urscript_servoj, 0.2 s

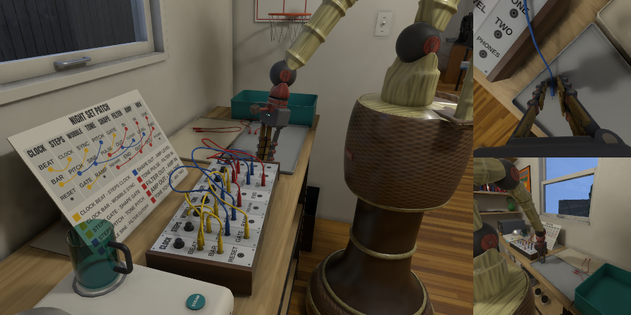R joints -5 -19 95 67 9 27 151, 516 62 868, 17 8 -98, 45 -89 0, 24. Torso joints 291. Base. Camera 687 1012 1318, -7 -90 -42, -100 8 0
servoj([-0.0871, -0.3309, 1.6600, 1.1644, 0.1502, 0.4719, 2.6330])
rq_move(208)
set_torso([0.291])
set_base([0.000, 0.000, 0.0000])

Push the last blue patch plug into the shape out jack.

servoj([-0.0872, -0.3299, 1.6600, 1.1637, 0.1504, 0.4718, 2.6327])
rq_move(255)
set_base([0.000, 0.000, 0.0002])
